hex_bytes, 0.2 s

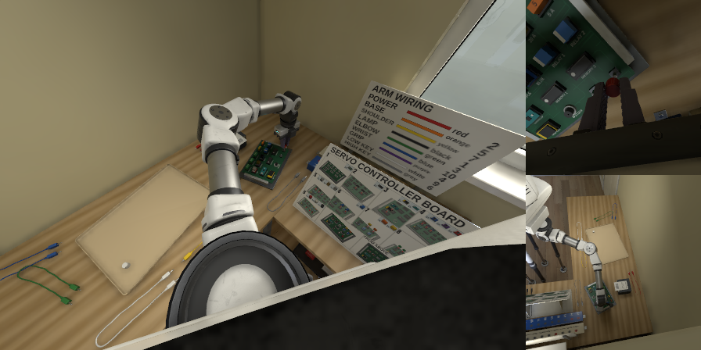R 106 612 614, 0 100 -1, 81 0 58, 17. Base. Head -15 55. Camera 688, 0 82 57, 100 0 0

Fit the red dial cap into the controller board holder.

80381B835800800800FFF800800800800800
